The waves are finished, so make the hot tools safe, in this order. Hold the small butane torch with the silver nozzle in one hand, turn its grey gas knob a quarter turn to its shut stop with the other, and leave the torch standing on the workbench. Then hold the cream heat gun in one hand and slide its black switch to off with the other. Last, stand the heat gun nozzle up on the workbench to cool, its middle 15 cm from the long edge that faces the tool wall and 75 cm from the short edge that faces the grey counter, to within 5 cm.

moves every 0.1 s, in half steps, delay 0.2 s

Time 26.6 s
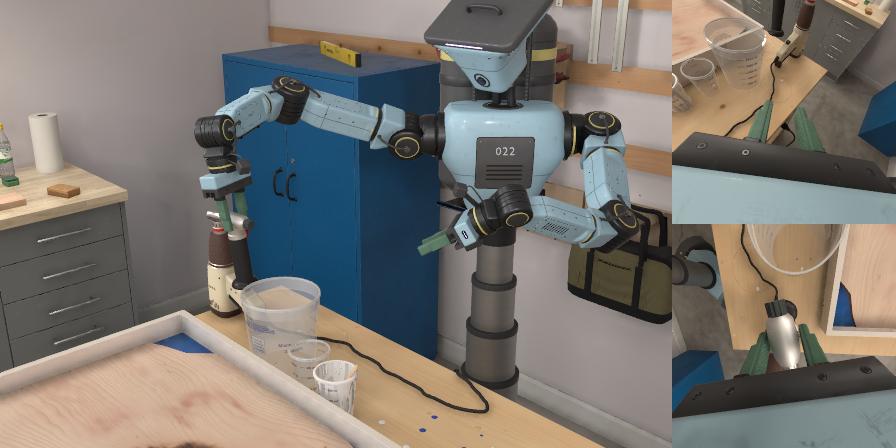C520 R442652672514599493439504421041e470593741 L546658656418550528533500595031e653655674

R465576478501514508500
R478572485500508506500
R489562493501504504500
R497552497
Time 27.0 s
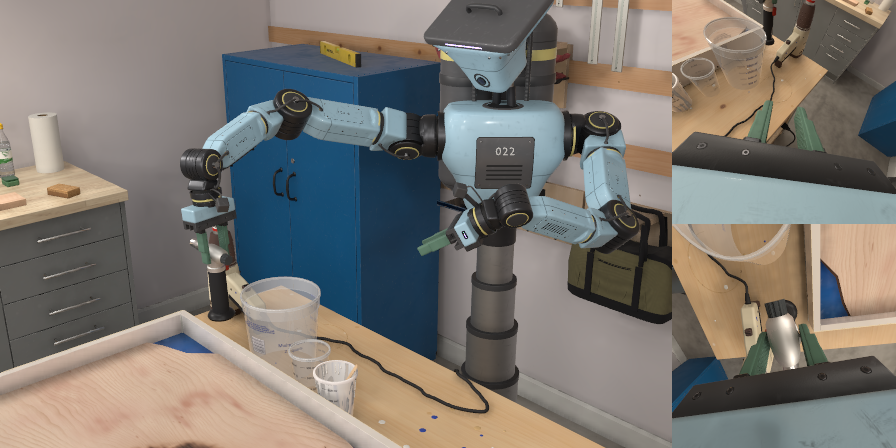C520 R432667667508600495430502428041e472600728 L546658656418550528533500595031e653655674

R499540498
R500528500
R500516500
R500508500
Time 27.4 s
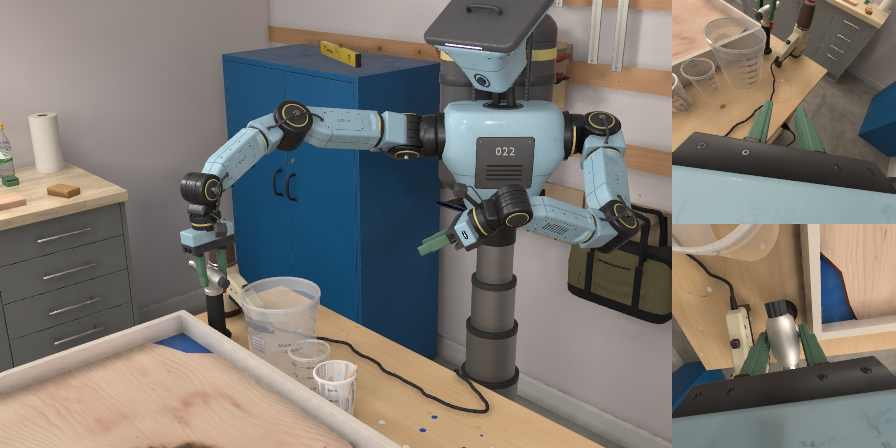C520 R430681665505600495428501430041e472605724 L546658656418550528533500595031e653655674

hold
R500502500500500500519
hold
hold
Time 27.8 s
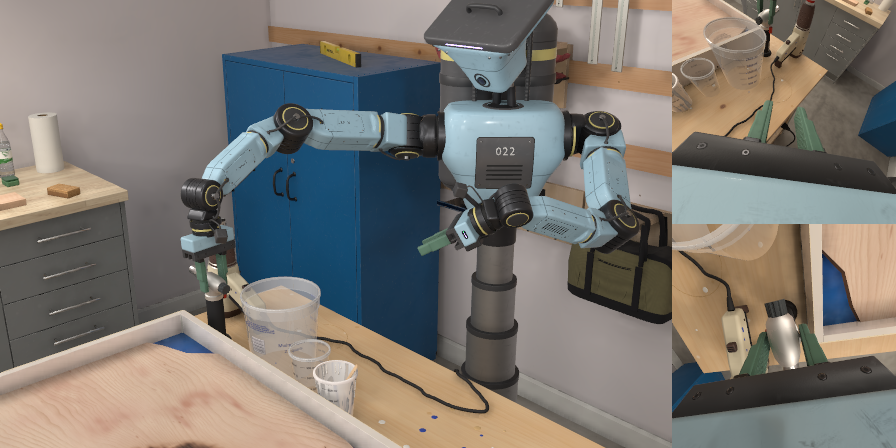C520 R430684665505600495428500430041e472607723 L547658656418550528533500595031e653655674

hold
hold
hold
R500478500
R500452500
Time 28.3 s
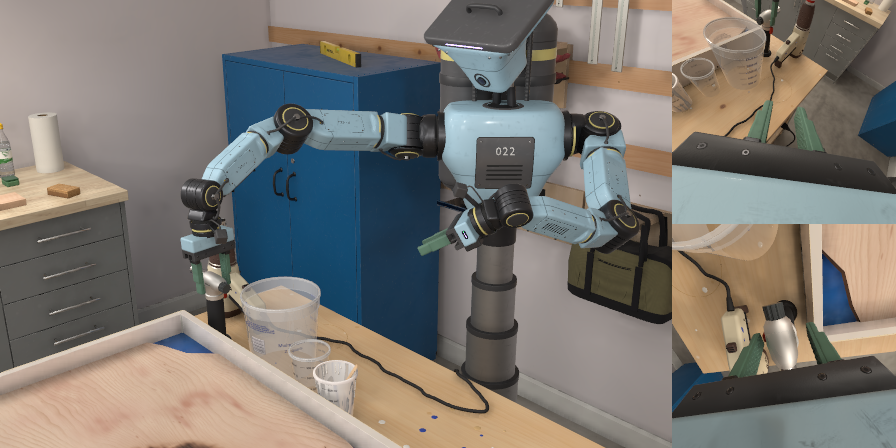C520 R430684665505600495428500430060e472607723 L547658656418550528533500595031e653655674

R501432502
R501422504498502501540
R501426510496506501540
R500438519492512501540
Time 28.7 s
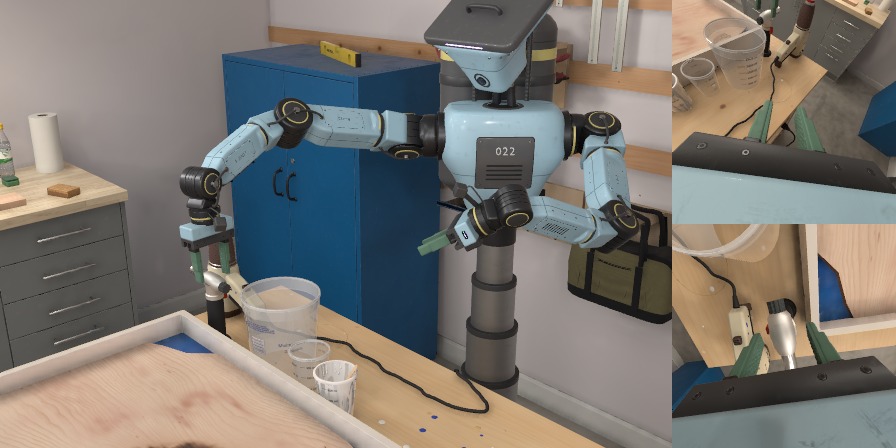C520 R430675665505600495428500430060e472603725 L547658656418550528533500595031e653655674

R498458530487520500527
R499478539483524500500e474512596
R501490534483524500500e476532593
R503492527485520501500e485526573
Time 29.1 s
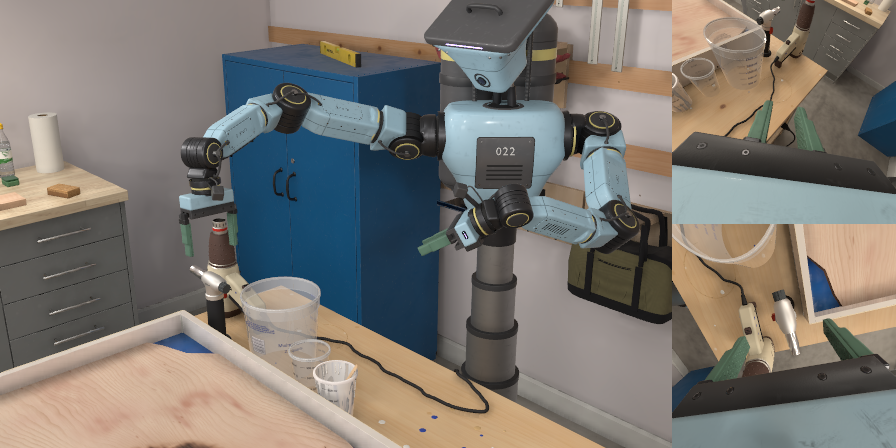C520 R430661669504599488422495437108e470596737 L547658656418550528533500595031e653655674

R502492523487518500500e496506556
R503492527487520500500e504486554
R502492535485522501500e510468560
R500492542481526500500
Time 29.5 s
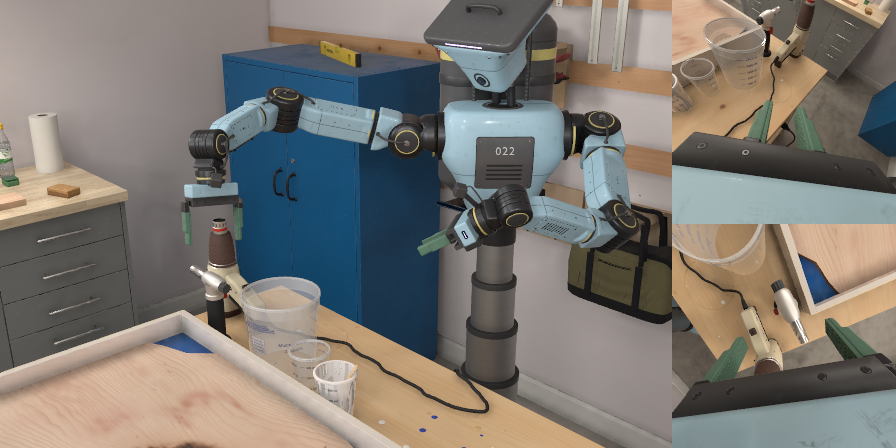C520 R430660676501597477414489450108e467601754 L546658656418550528533500595031e653655674

R497492546478530499500
R498492547478532499500
R498492549481532500500
R498492549481530500500
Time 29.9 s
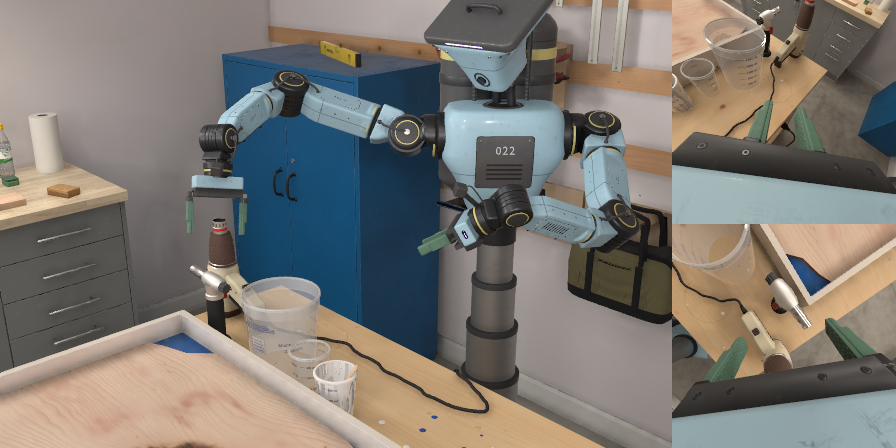C520 R430658684494593463406483472108e470592768 L546658656418550528533500595031e653655674

R498490549478530499500
R498490549477532500500
R499492547479530501500
R501494546479530501500
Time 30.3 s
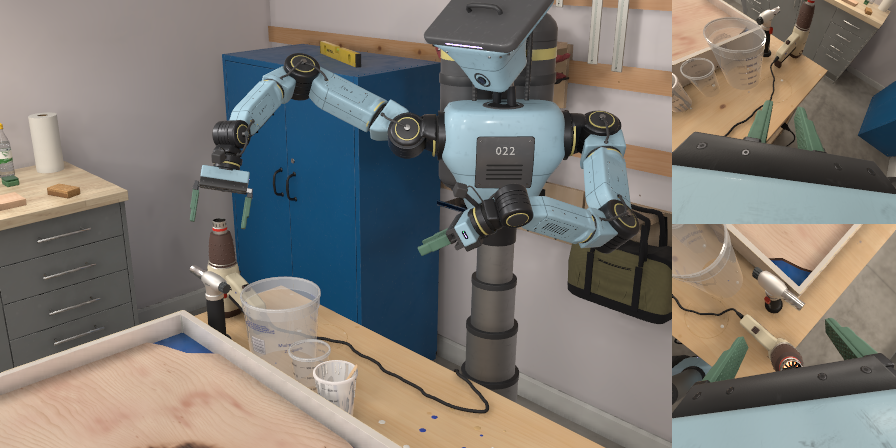C520 R429656694485587453402480495108e478584781 L547658656418550528533500595031e653655674

R505498545479532501500
R509506544479532501500
R514516535479530501500
R520524527479530501500
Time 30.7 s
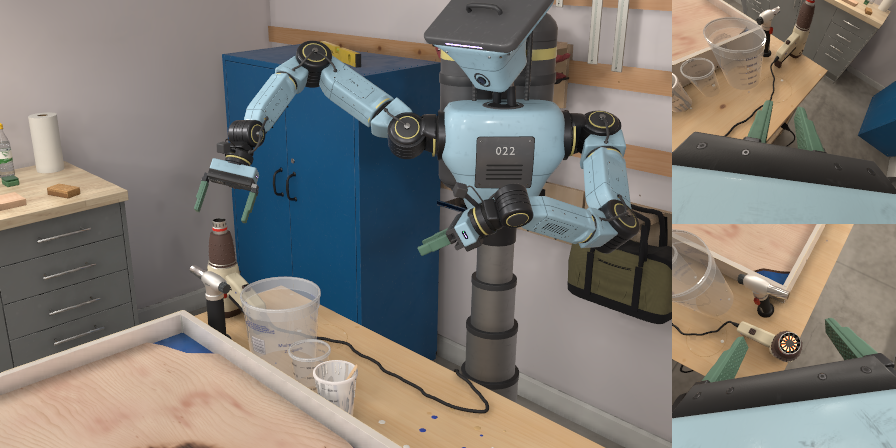C520 R429654704472578444404481522108e486577790 L547658656418550528533500595031e653655674

R522530522478530499500e514454442
R524532519479532501500e501472442
R524532519477532502500e488488449
R522532520479530501500e480504460
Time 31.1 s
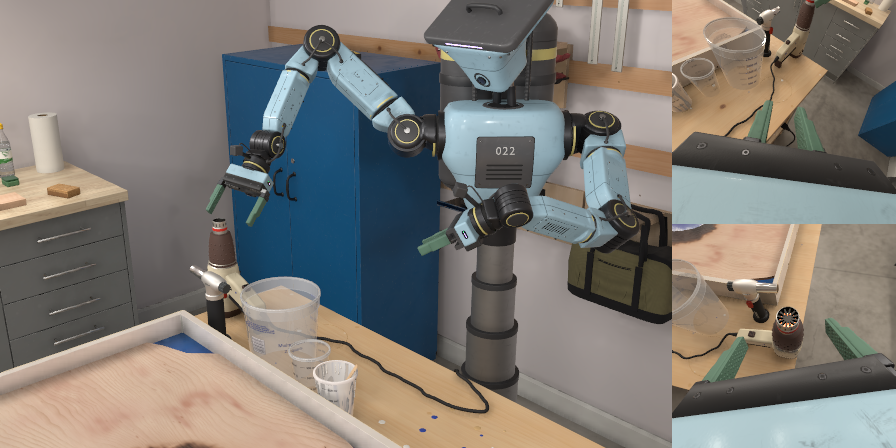C520 R434659712456567440414487549108e491567782 L547658656418550528533500595031e653655674

R520532516482528502500e475518477
R519528512484524502500e475524488
R515520512488518502500
R509512507492512501500
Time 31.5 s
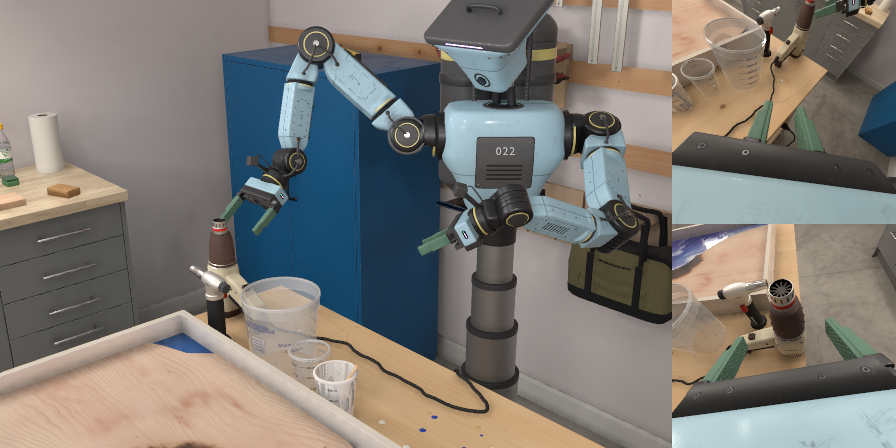C520 R439666716442557442428496569108e488567774 L547658656418550528533500595031e653655674

hold
R500500500
hold
hold
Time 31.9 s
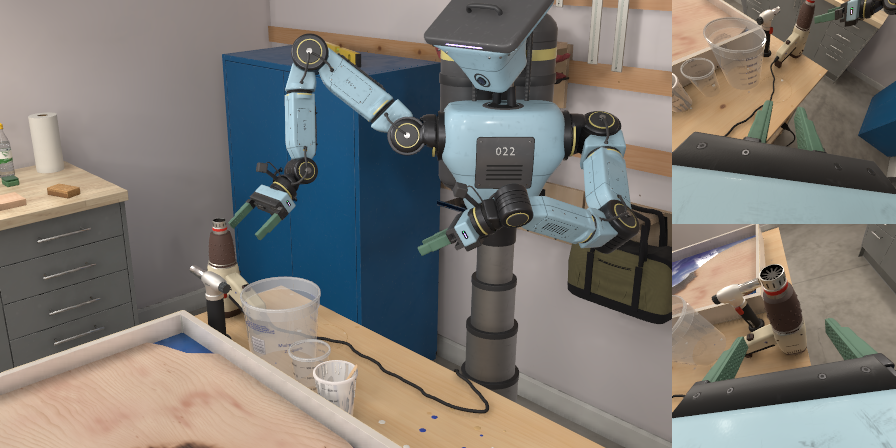C520 R441669718436553444435500576108e484570773 L547658656418550528533500595031e653655674

R482516485
R462532471
R453540463502498499500
R455538463
R462532465
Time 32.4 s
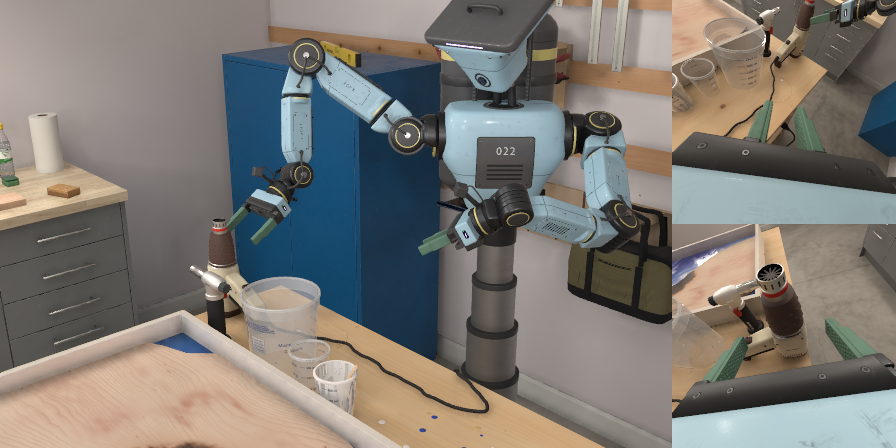C520 R437673715436553444434501576108e481574771 L547658656418550528533500595031e653655674

R467528471
R473524478
R479518482
R486510486
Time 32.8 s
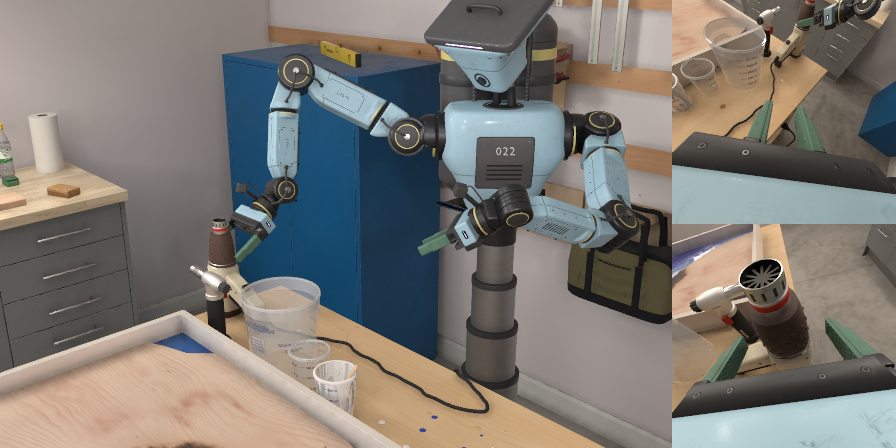C520 R429679708437553444434500575108e475583767 L547658656418550528533500595031e653655674

R491506493
hold
L500500500
R500500500500500500460
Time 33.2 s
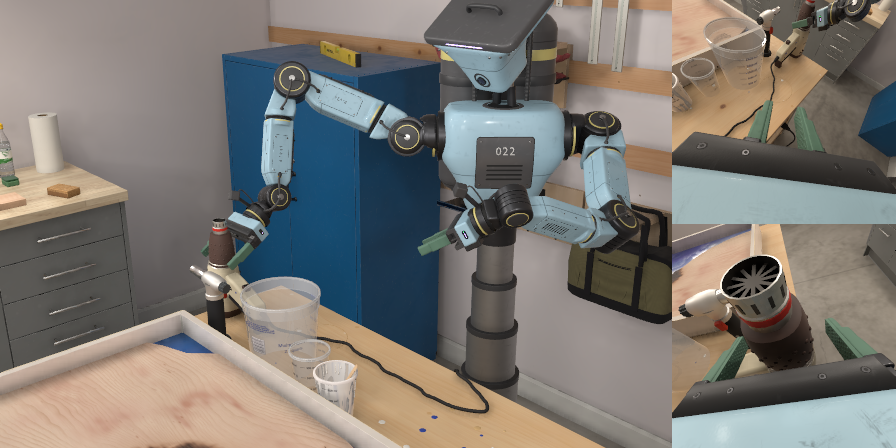C520 R425683704437553444434500575108e472587765 L547658656418550528533500595031e653655674

R500500500500500500460
R500500500500500500460
R500500500500500500460
R500500500500500500460
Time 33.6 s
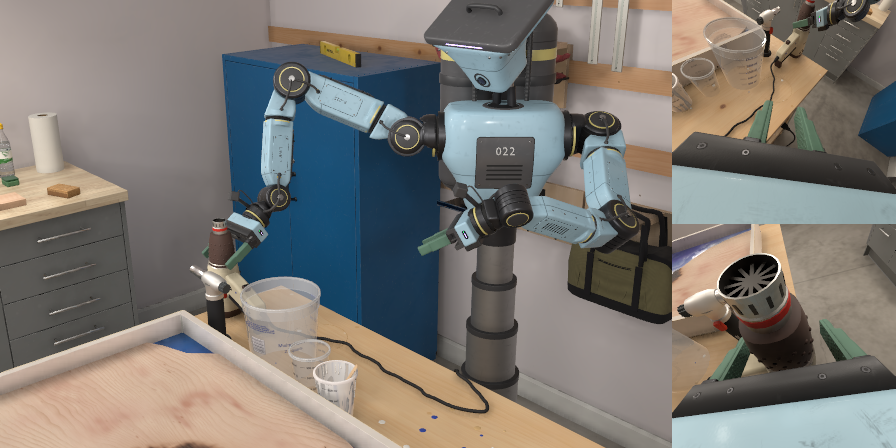C520 R424683704437553444434500575094e472587765 L547658656418550528533500595031e653655674

R500500500500500500490
R500500500500500500490
R500500500500500500490
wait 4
R500476500
R503450501
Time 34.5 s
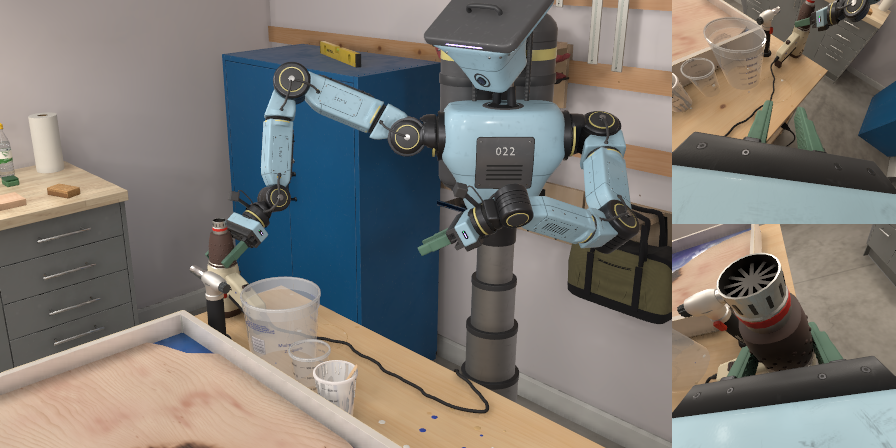C520 R424683704437553444434500575062e472587765 L547658656418550528533500595031e653655674

R511430502494496502500
R529428511492490503500
R550442521489482504500
R567458527484476503500
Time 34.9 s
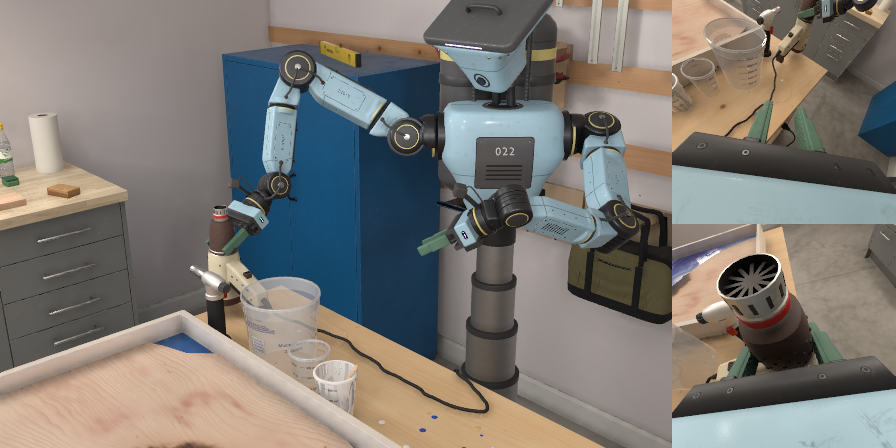C520 R426673705438553442432501573062e476580767 L546658656418550528533500595031e653655674

R581472531482470504500
R588478533480468505500e532506580
R593482529480468503500
R593486516482468502500
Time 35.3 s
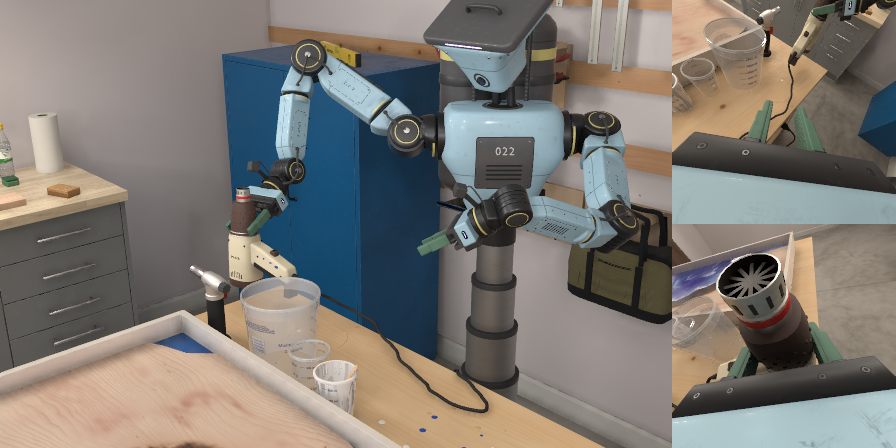C520 R441666711449544426419505558062e484576783 L546658656418550528533500595031e653655674

R588490490484468502500
R583496465487470500500
R579502436489472500500
R577506418491472499500
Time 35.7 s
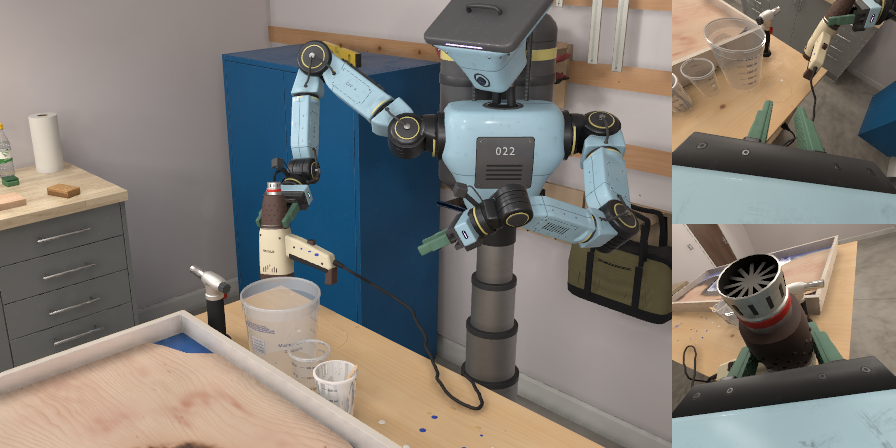C520 R461664713468534411407509536062e488578794 L547658656418550528533500595031e653655674

R574506410493472498500
R574506410492472496500
R575506412492472496500
R575506412493472498500
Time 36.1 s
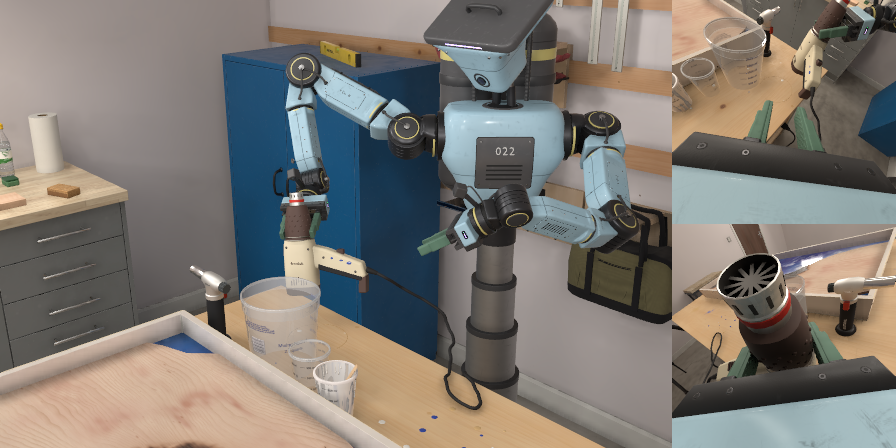C520 R477666695487530405402509516062e481585789 L546658656418550528533500595031e653655674

R573504411495474498500
R567502408497476499500
R558496405503480501500
R547492405507486502500 L501500497500498500538
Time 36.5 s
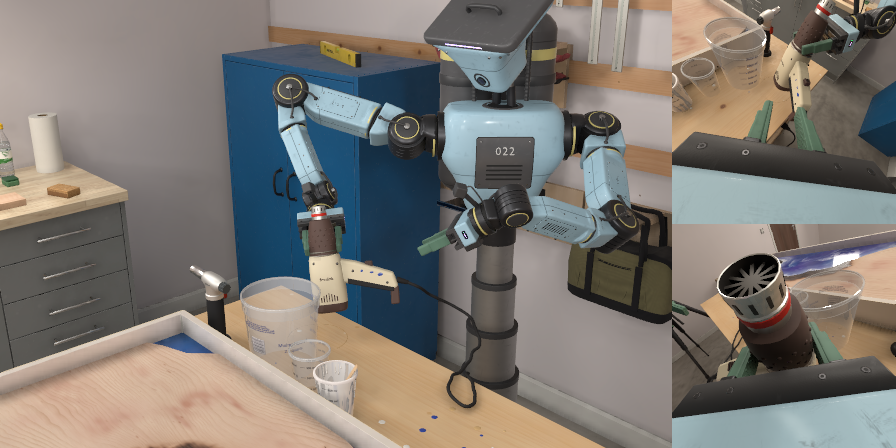C520 R493668675507527404401510496062e471598778 L546658656418550528533500595031e653655674

R538488415508490504500 L506500487500492500500
R533484425508492504500 L510502475500486500500
R529484431510492503500 L511504471500482500500
R526486440507494502500 L509504471500482500500
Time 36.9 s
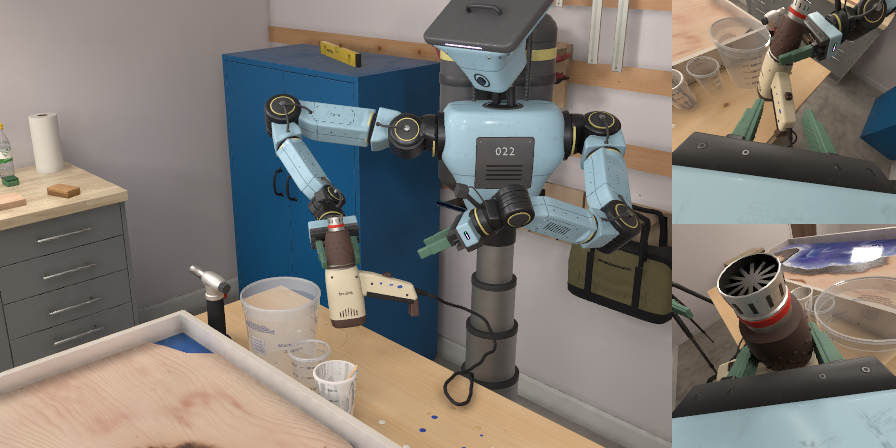C520 R502667656515533407401506486062e466609766 L547658654417550525529500596061e653655674

R521486446505496502500 L508506474500484500500
R518486449505496502500 L508506476498484501500
R517486447507496502500 L508506474498484501500
R522484435507494502500 L508508468501480502500
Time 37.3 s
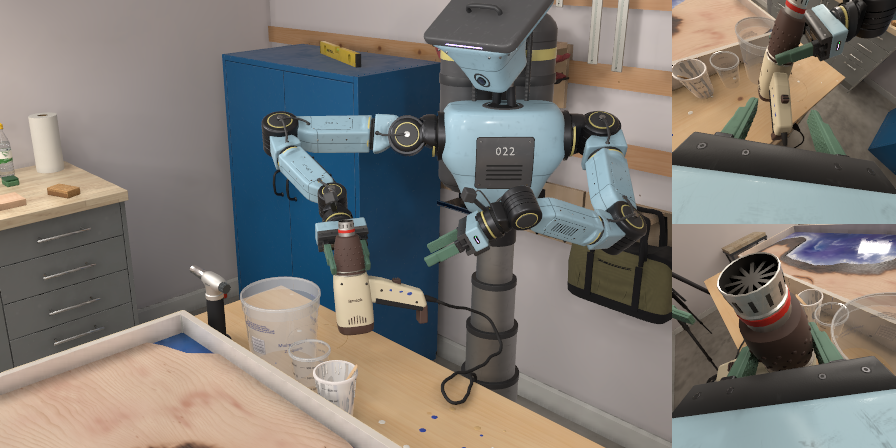C520 R507665644518539409402504483062e464618756 L549659648415550515517500598069e657656674

R529482424508492504500 L507510459501476502500
R533484419510492505500 L507516453500472500500
R533482419510492505500 L508520451500468500500
R527482433508492504500 L505524454500470500500
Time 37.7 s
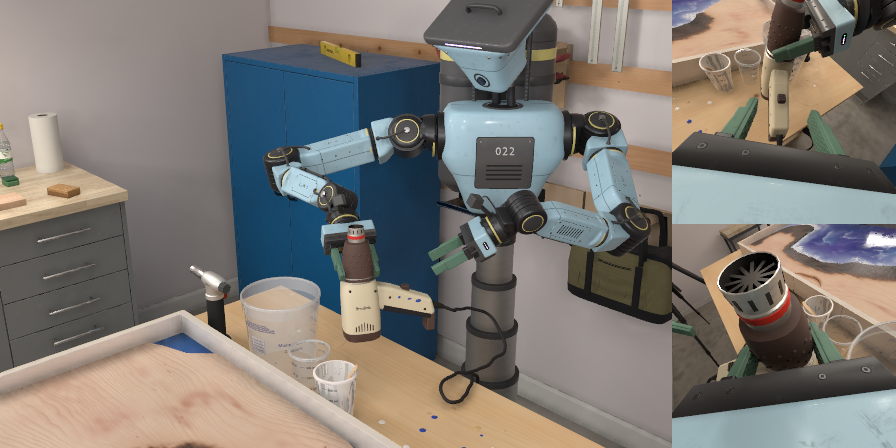C520 R511663630520546413402502479062e467637745 L550661641413550502502500600069e659657674

R519484453505496502500 L502524463498474501500
R508488476 L499518473498480501500
R504492492499500498500 L498512482500486500500
L499506492500490500500
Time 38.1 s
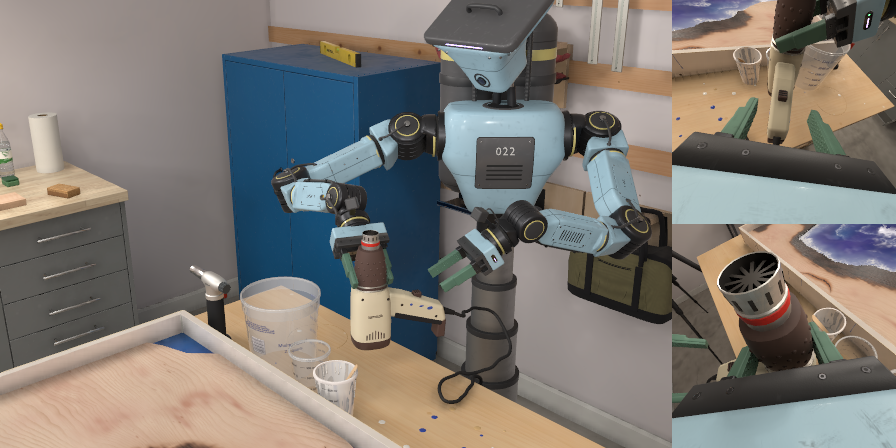C520 R518661615522554419404499473062e474646727 L551667630415550481479500598069e660659675

L501502497
hold
hold
hold
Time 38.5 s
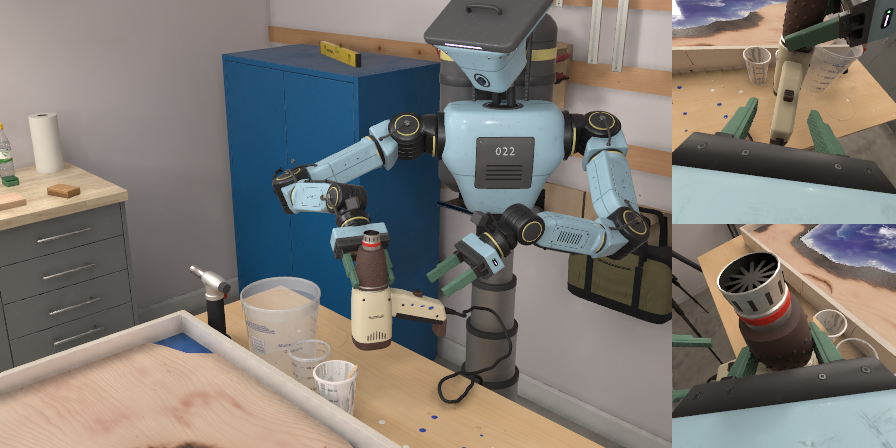C520 R518661614523554419404500473062e474646725 L551669628417550477473500596069e660660675

L492504503503502501463
L485506501
L481508500503502503500
L479508501503502503500
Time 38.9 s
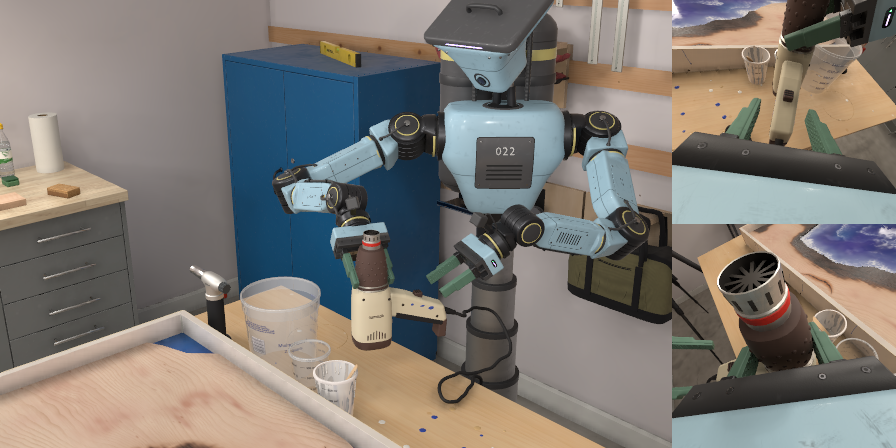C520 R518660614523554419404500473062e474646726 L550669628416550478474499596055e659660675

L477506502505500502500
L477502500
L478500497
L482500496500502500500
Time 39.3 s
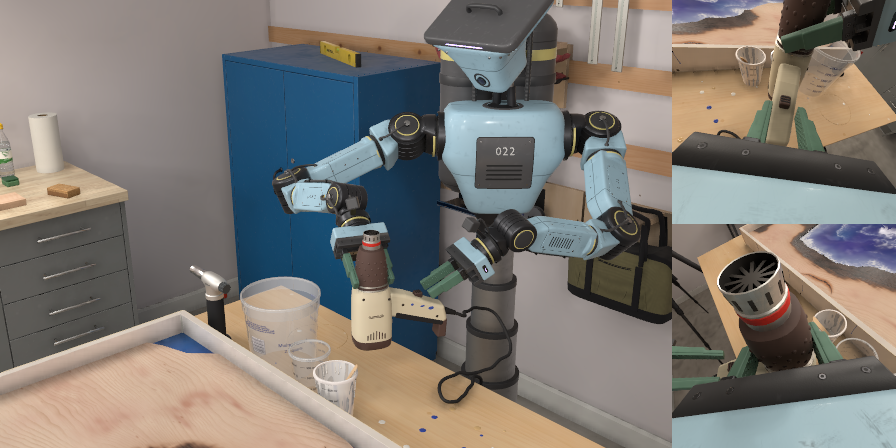C520 R518661614523554419404500473062e474646726 L545671628415549480474495597032e655660676

L486498496
L490498497
hold
hold
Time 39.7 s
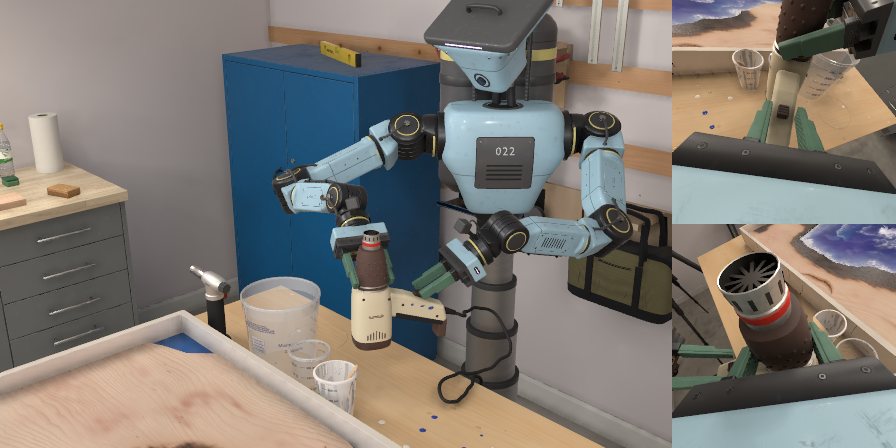C520 R518661614523554419404500473062e474646726 L541671627415549481475495597032e650658676

L503500501500500500468
hold
hold
hold
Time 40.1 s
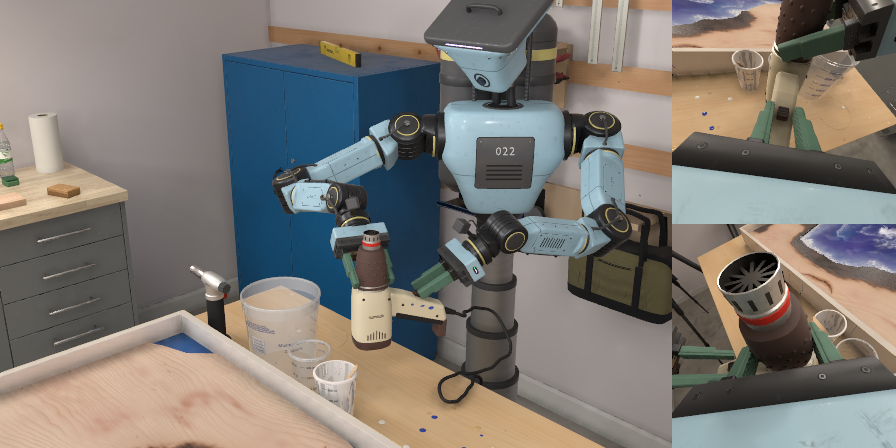C520 R518661614523554419404500473062e474646726 L541671627415549481475495597027e649658676

L498498501
L494496500
L489494498
L484492497
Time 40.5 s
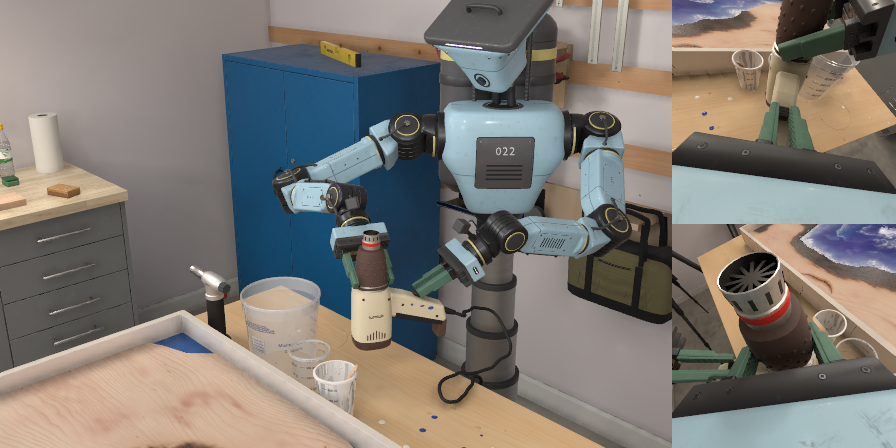C520 R518660614523554419404500473062e474646726 L541671627415549481475495597015e649658676

L484492497
L487492498
L491494499
L493496498
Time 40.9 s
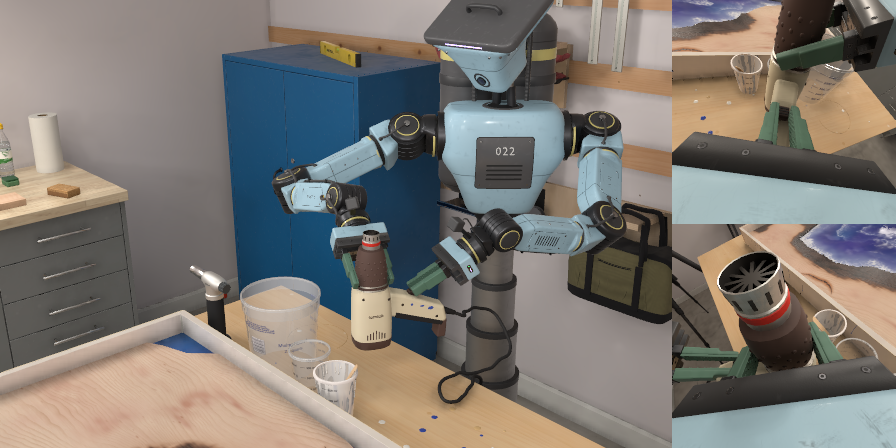C520 R518661614523554419404500473062e474646726 L538669626415549480475495597015e646656676

L493496498
R505498502499500496500 L494496500
hold
hold
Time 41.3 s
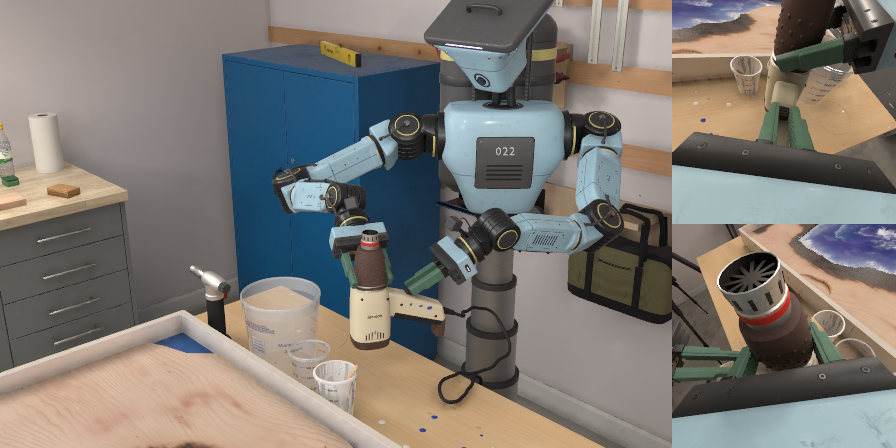C520 R517660614522553418404499473062e474646726 L537669625415549481475495597015e645655675

hold
R507498502 L496496501501498502517
hold
hold
hold
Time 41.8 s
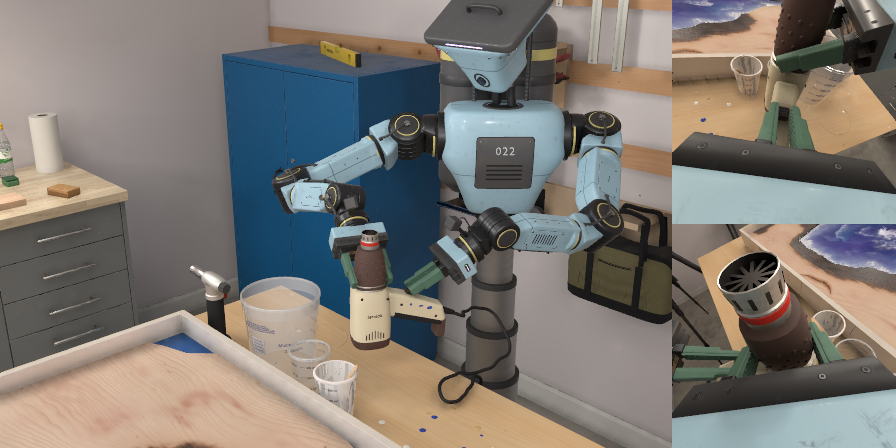C520 R517660614523553419404500473062e474646726 L536668625415549480475495597023e645655675

L511494502
L528486507
Re496486499 L532484506
Re489466500 L518492504
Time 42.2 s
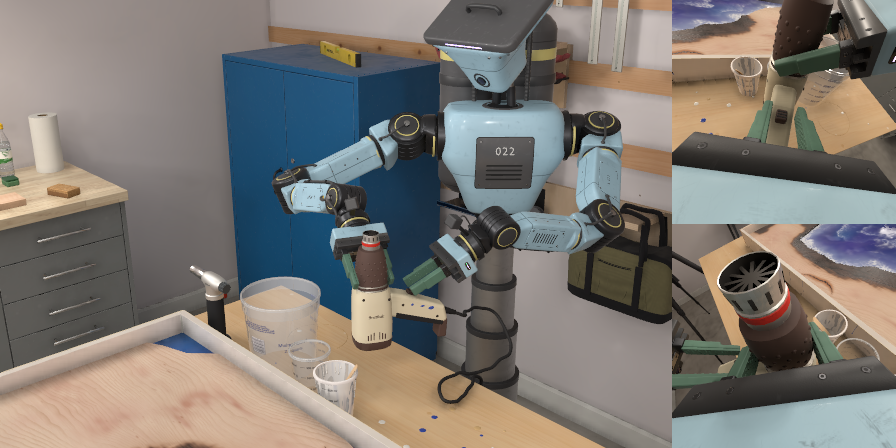C520 R518661614523553418404500473062e474646726 L538667626415549480474495597032e645655675

Re487458500
Re489460500 L498500501
Re491460499
Re493462498
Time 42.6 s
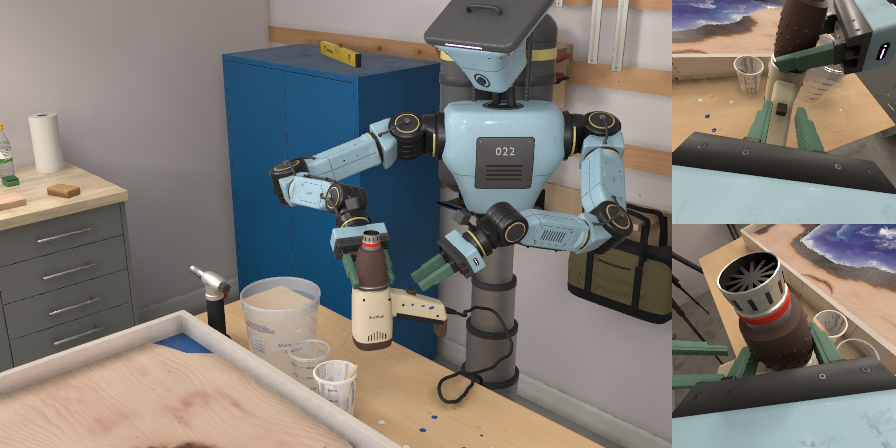C520 R518660614523553418404500473062e473641726 L541666627415549480474495597032e650656675

R499496503e495462498
Re496466499
Re497464497
Re497464497
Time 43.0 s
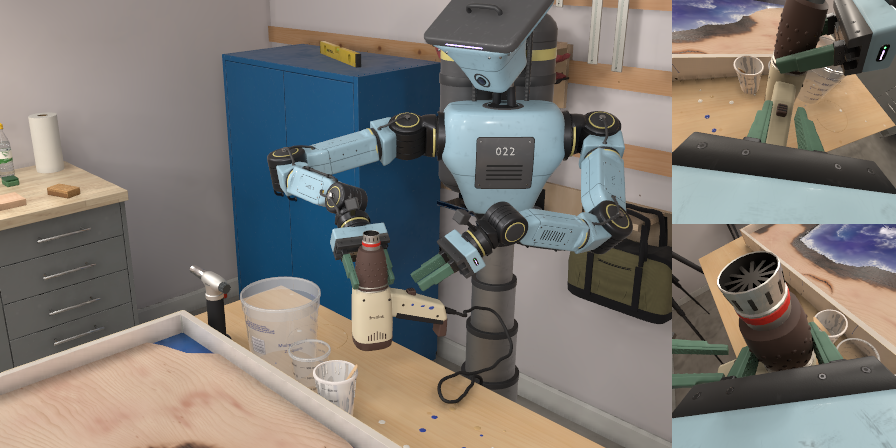C520 R518660614523553418404500473062e471632726 L541666626415549480475495597032e649655675

R501496502e499468496
R501494502500502500500e501472496
Re499468496
R501496502e501468496 Le500500500
